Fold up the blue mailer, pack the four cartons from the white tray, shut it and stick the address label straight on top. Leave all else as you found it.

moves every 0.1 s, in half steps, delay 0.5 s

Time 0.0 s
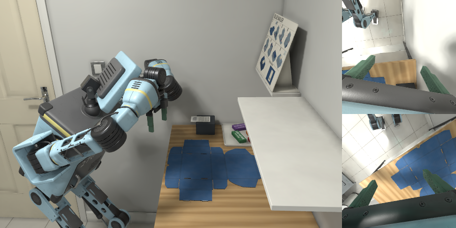C524 R479646550501600501541499591110e441626492 L466670678500600501541500591110e492625607

hold
R500496500 L500496500
R500486500e501492502 L500488500e510508507
R498474501e500482504 L498476501e514506511
R498464501e497468503 L499466503e510494513
R498456501499500498500e493458505 L498456501499500498500e507484510
R498444501e491450508 L500446500e503476512
R500450500e492454508 L500450500e501474508
R500454500e492454508 L500454500e500470504
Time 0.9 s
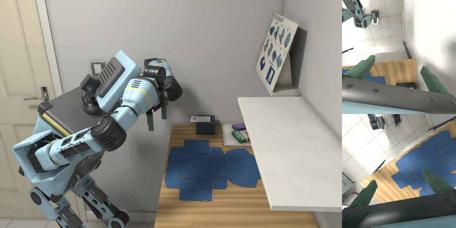C524 R479643550501600501541499591110e440624493 L466667678500600500541500591110e493626608

R500460500e493458505 L500460500e497470503
R500458500e493458505 L500460500e497470503
R498456501e493456505 L500458500e495466504
R498452501499500498500e490452507 L498454501499500498500e493462503
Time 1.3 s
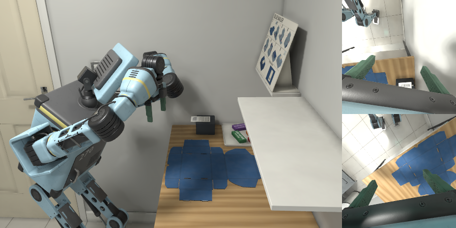C524 R479632551502600500541499591110e439614494 L465657678501600500541500591110e494621610

R500458500e492458506 L498460501e495468502
R498460501e492458506 L498460501e494468501
R498458501e490454507 L500460500e490464498
R500458500e488456507 L500460500e488466497
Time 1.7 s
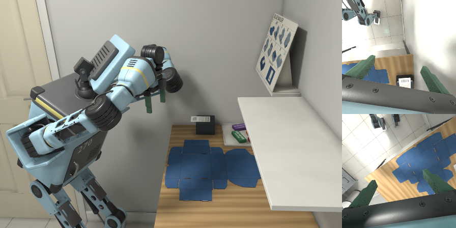C524 R479623551502600500541499591110e437604496 L465647678501600500541500591110e493614611

R500458500e487456510 L500458500e487466499
R498462501e486460508 L500462500e487470499
R500468500e486462508 L500466500e486472498
R500468500e485462511 L500468500e483472496
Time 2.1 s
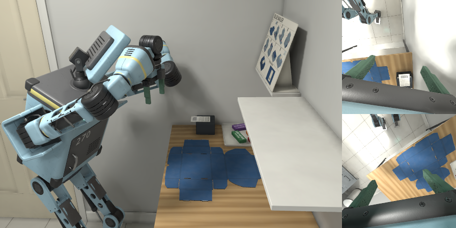C524 R478613551503600500541499591110e435595497 L465638678501600500541500591110e492607611

R502470499e483462512 L500468500e481476495
R504474498e480464515 L502470499e475480493
R504486498501500502500e484474514 L504480498501500502500e477492493
R505502498502500504500 L504494498502500504500e489508494
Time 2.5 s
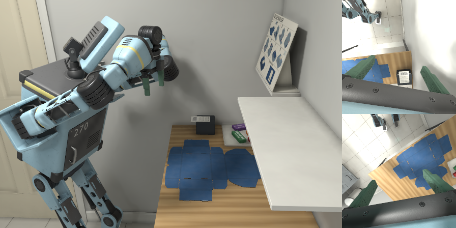C524 R478605551503600500541499591110e432586499 L465630678501600500541500591110e489600610

R507510497 Le501514497
R504502498 L502502499
hold
hold
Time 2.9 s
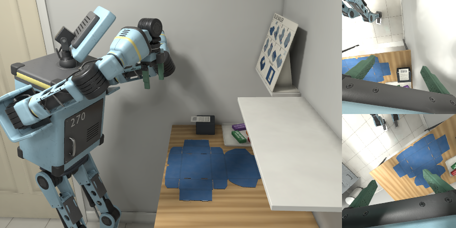C524 R479599551502600500541499591110e428578502 L465624678501600500541500591110e484595609

hold
B503497505
B510491517
B519484531
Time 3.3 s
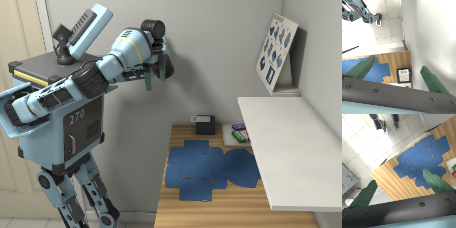C524 R480601550501600501541499591110e429579502 L466624678499600501541500591110e484598609

B527477542
B533472551
B537469556
B538469558
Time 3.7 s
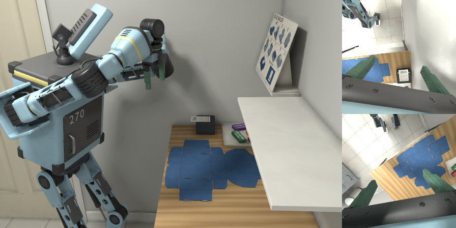C524 R481600551501600500539499592110e431579501 L464625679500600500539500592110e484598609

B537471557
B533474551
B527478542
B519483531
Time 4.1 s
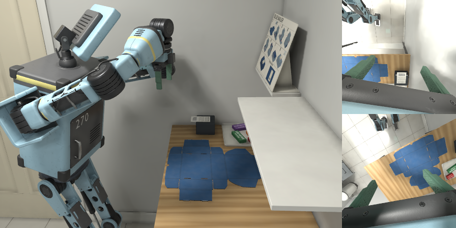C524 R492600550501600501525499597110e450579494 L457624674500600500526500597110e487597609

B510490518
hold
hold
hold
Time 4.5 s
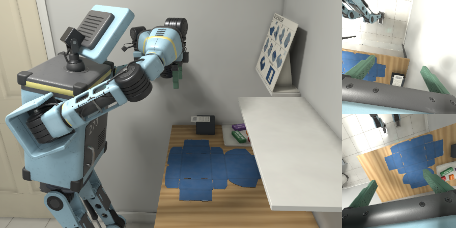C524 R504601552501600501510499599110e470579490 L451624669499600500510500599110e490597610

hold
hold
hold
hold
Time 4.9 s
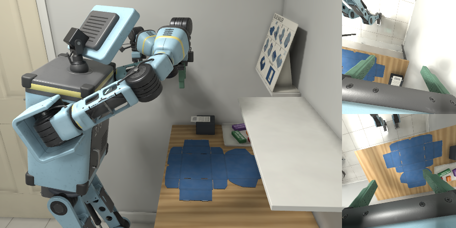C524 R506600553501600501507499600110e474579490 L449624668500600500507500600110e490597610

hold
R500520515510506507500e505510491 L475496518512494508500e498486495
R500544530522514515496e510520483 L445488535526488519496e496480491
R496564545535526524500e516534471 L412472549540480531500e500504504
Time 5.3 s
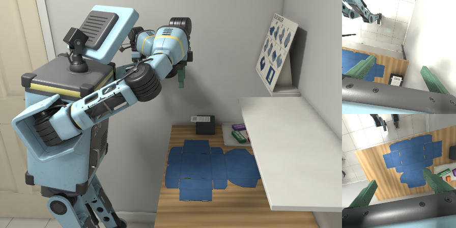C524 R506600553501600501507499600110e474579490 L449624668499600500507500600110e490597610

R493570558542534532497e521556469 L388452558551476541496e505534526
R488568567546538539500e527578471 L379434553554474548500
R486560567543542544500 L383418543553476551500
R483540562541544548500 L391404526552476549500
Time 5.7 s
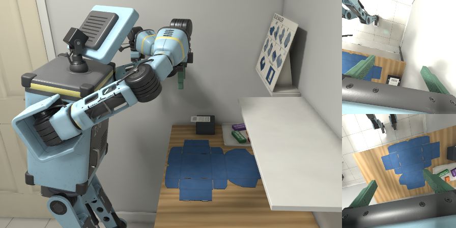C524 R506605556496600508512492599106e475581489 L443623672493599509503491600107e490595609

R484530557538544551496 L400394511551476552495
R488520551534542553500 L415386496549478553500
R492512547532542554500 L430378485547480552500
R499506542530542554500 L444374472544480551500
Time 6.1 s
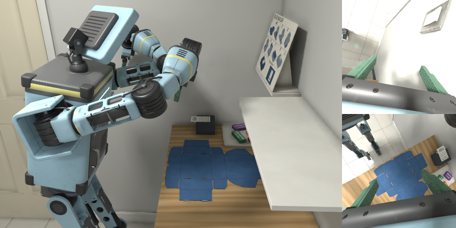C524 R503619570476588542543471585103e480596482 L419610682459582539495455589103e490604616

R503500536528540558495 L457374462542480551496
R508496529524538559500 L474374450542480551500
R516494526524538559500 L489374439542480551500
R523492518523538562500 L504376430540480552500
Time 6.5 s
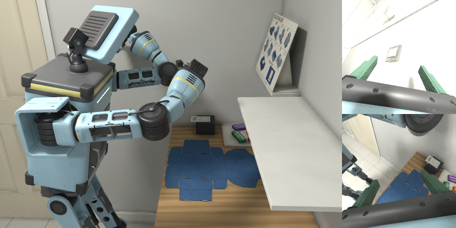C524 R501624581465561571578477558099e482613478 L401587682428544553505426567098e489615624

R529492511521538563496 L517380425540480550495
R534494507521536563500 L534388417540482550500
R538496503521534563500 L546396412538482551500
R542500497520534565500e487532481 L562404407538480551500
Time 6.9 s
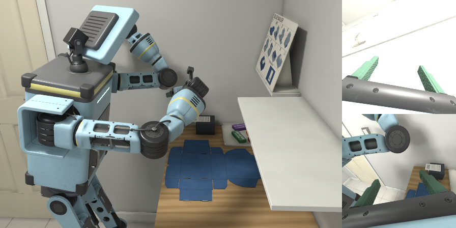C524 R502623588469531590595508531094e481627475 L395560672412498548526415545094e486623633

R545502493520532565496e489524479 L573414402538480551496
R549508487520532565500e489522479 L585428399538482551500
R551514482520532565497e489520479 L595440397538482551500
R553518477519532564500 L605452397538482551500
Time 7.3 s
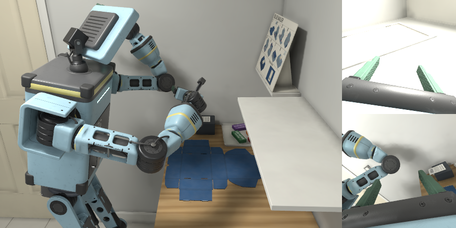C524 R510622589486505599586549510090e478637471 L401537655416455530553419527089e482630640

R552524475519530564500 L614466397536482552496
R550530469519528564500 L622484400535482550500
R548534466519528564496 L623498402537482549497
R544538465518530562500 L627512407537482549500
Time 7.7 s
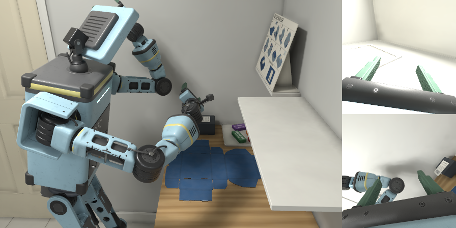C524 R520623587511489599554584503083e475642466 L419521634437422503577438516085e478635646

R541540464518530560500 L628526413534484548500
R536546462519528559500 L630540419534484548500
R532550460519528557495 L627552422534484546496
R526552460518528556500 L624566430534484546500
